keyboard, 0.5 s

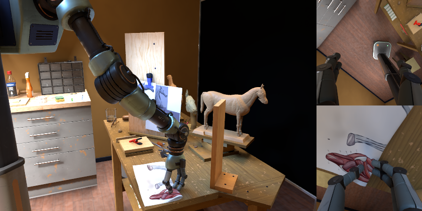R 56 557 851, -4 100 -3, 73 5 68, 17, tips 0 -20 146, 12 13 146, -12 14 146. L -689 -24 1292, 0 100 0, 90 0 -43, 126, tips 0 75 145, 12 -74 147, -12 -74 147. Camera 1353, 0 25 97, 100 1 0

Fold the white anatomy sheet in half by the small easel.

R> d2 w2 q2 z8 thumb 0 3 -1 index 0 4 0 middle 0 3 0
